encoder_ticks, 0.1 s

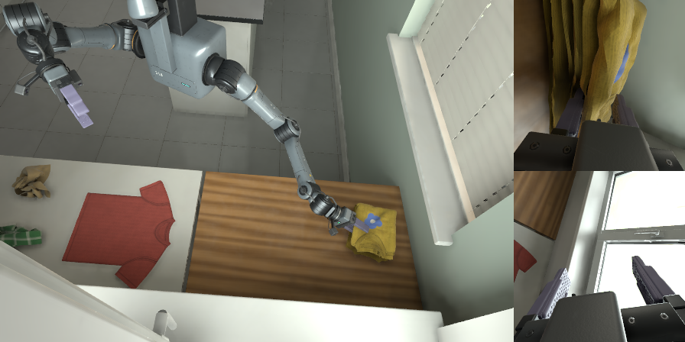R joints 116 8 -58 58 -71 13 -2, 576 121 1416, 33 82 -47, 17 44 88, 93. L joints -18 46 34 66 25 -50 143, 212 954 834, -10 91 -39, -4 39 92, 43. Torso joints 347. Base. Camera 904 759 2093, -49 -21 -84, -46 89 5
3371,2138,1390,2706,1242,2199,2030,93,1841,2568,2431,2803,2335,1474,3677,43,347,0,0,2048

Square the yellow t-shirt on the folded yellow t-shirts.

3372,2139,1390,2706,1241,2199,2029,93,1841,2565,2433,2808,2332,1469,3676,44,346,0,0,2048
